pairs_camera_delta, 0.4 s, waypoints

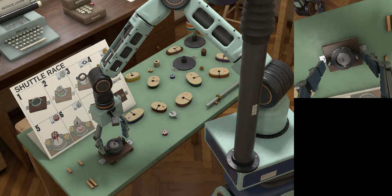R -121 156 1355, 9 76 65, -74 49 -46, 96. Base. Camera 1042, -10 -76 -65

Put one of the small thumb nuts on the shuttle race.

position x=+1 y=-22 z=-13 rotation rx=+0.1 ry=+0.9 rz=+0.8 | base forward=+0 left=+0 turn_left=+0.0
